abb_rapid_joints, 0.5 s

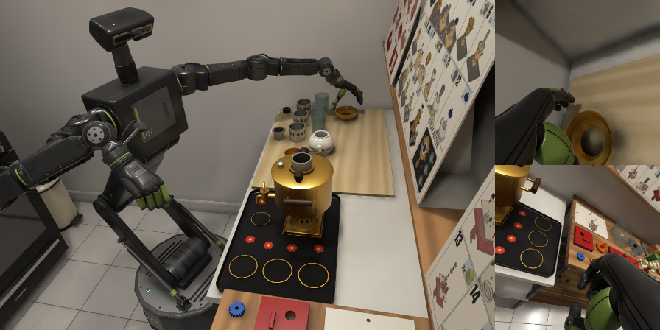R joints 100 81 -77 133 -102 83 -129, 392 -299 257, 0 0 -100, 100 0 0, 8, tips 17 31 106, 18 64 108, 7 43 74, -10 41 66, -22 39 60. L joints 76 63 -83 28 81 -47 18, 500 746 78, -1 -1 -100, -66 -75 1, 96, tips 15 20 119, 21 -113 120, 4 -114 121, -12 -115 118, -28 -110 98. Torso joints 376. Base. Camera 1024 -708 827, -51 65 -56, 83 55 -12
T_ROB_R: MoveAbsJ [99.6,81.4,-76.8,132.6,-102.3,82.5,-128.6], vmax, fine, tool0;
T_ROB_R: g_MoveTo 7.5;
T_ROB_R: Set_thumb [17.5,30.8,106.2];
T_ROB_R: Set_index [17.6,63.6,107.8];
T_ROB_R: Set_middle [6.6,43.0,73.9];
T_ROB_R: Set_ring [-10.2,40.5,66.1];
T_ROB_R: Set_little [-21.7,38.8,59.5];
T_ROB_L: MoveAbsJ [76.0,63.3,-83.3,28.4,81.1,-46.5,18.4], vmax, fine, tool0;
T_ROB_L: g_MoveTo 96.0;
T_ROB_L: Set_thumb [15.0,19.8,118.6];
T_ROB_L: Set_index [21.1,-112.8,120.0];
T_ROB_L: Set_middle [4.3,-114.2,120.7];
T_ROB_L: Set_ring [-12.1,-114.7,117.7];
T_ROB_L: Set_little [-28.1,-110.4,98.1];
Set_torso [375.5];
Set_base [0.0,0.0,0.0];

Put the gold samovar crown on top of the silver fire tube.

T_ROB_R: g_MoveTo 7.7;
T_ROB_R: Set_thumb [16.8,30.7,106.9];
T_ROB_R: Set_index [17.6,63.5,107.7];
T_ROB_R: Set_middle [6.6,43.0,74.1];
T_ROB_R: Set_ring [-10.2,40.6,66.3];
T_ROB_R: Set_little [-21.5,38.8,59.5];
T_ROB_L: MoveAbsJ [71.3,61.3,-82.0,25.4,82.8,-42.7,18.0], vmax, fine, tool0;
T_ROB_L: Set_thumb [14.9,20.0,118.5];
T_ROB_L: Set_index [21.1,-113.0,120.0];
T_ROB_L: Set_middle [4.3,-114.4,120.7];
T_ROB_L: Set_little [-28.2,-112.7,96.7];
